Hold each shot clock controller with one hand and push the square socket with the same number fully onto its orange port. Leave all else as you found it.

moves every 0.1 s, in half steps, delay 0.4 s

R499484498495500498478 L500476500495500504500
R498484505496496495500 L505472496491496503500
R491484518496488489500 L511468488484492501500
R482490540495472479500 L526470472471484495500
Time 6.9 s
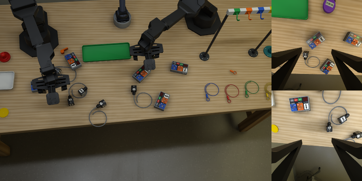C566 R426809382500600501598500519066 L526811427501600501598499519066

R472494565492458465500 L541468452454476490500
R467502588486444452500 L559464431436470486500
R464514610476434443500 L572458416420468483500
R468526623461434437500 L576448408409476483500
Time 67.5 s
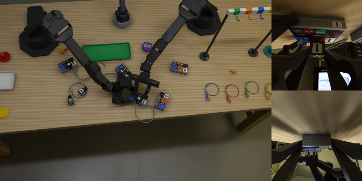C566 R517846390580559484523494597056 L519838389473560425595505469027

L494452494
L495432491492500507500
L496414489494498506500
L499398485498496505500
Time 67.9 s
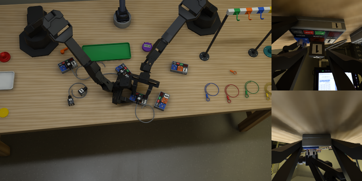C566 R517846390580559484523494597056 L519838389473560425595505470042

L500384483502494506500
L499382485505496507500
L499390490505498507474
L498402494
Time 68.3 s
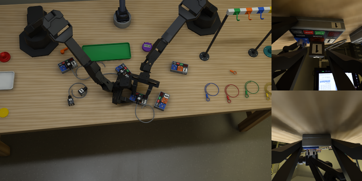C566 R517846390580559484523494597056 L520838389474561426595504470042

hold
hold
hold
hold
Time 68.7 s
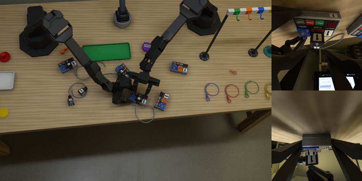C566 R517846390580559484523494597056 L520831388476567430596503471031

L497430491491500510500
L497458492494500506500
L499488492497500503500
L500498494
L500504494499500503500
L501506496
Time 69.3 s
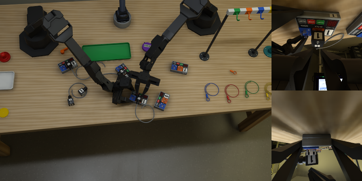C566 R517846390580559484523494597056 L520831388476568431596504471016

L503506497500500500500
L505524502504498499500
L510550509508500493500
L515580514511508482500
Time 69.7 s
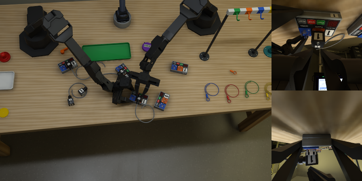C566 R517846390580559484523494597056 L520832388476568431596504471016

L520604521514512472500
L522610522521494486500
L524612521525474506500
L524612521523486494500
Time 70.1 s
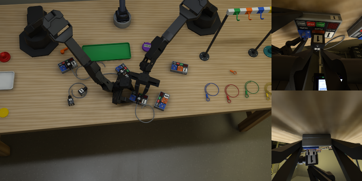C566 R517846390580559484523494597056 L520833388476568431596504471016

L522612522516508473500
L520612523519502481500
L522614522523482498500
L524614521520490491500
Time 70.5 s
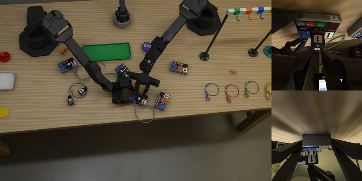C566 R517846390580559484523494597056 L520833388476568431596506473016

L522614522514510474500
L520614523517502481500
L522610522523484498500
L524610521519492489500
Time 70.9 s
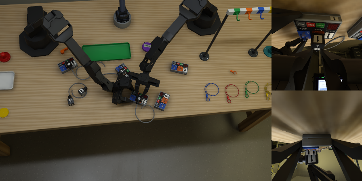C566 R517846390580559484523494597056 L520833388476568431596507473016

L522608522516512471500
L522608522517502481500
L522608522523480500500
L522608522523480500500
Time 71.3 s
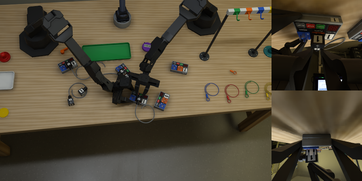C566 R517846390580559484523494597056 L520834388476568431596507473016

L522608522519494487500
L521608524518504479500
L521608524518504479500
hold
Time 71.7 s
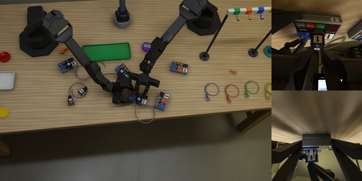C566 R517846390580559484523494597056 L520834388476568431596507474016

hold
hold
hold
hold
